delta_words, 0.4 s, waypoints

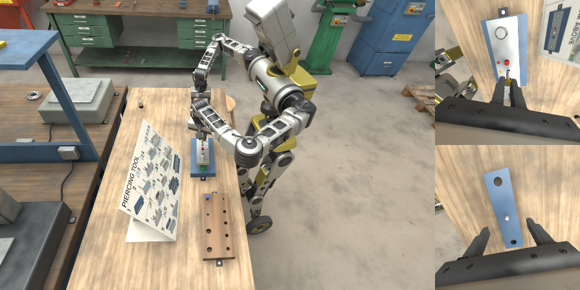R -53 842 1102, 0 100 0, -100 0 -7, 79. L -28 769 769, 5 98 17, -96 0 28, 12. Base. Camera 921, 4 73 69, 100 -5 0

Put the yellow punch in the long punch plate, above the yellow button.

R right 0 tipaway 0 open 1 L left 1 down 4 away 1 tipaway 0 close 12 B500500499
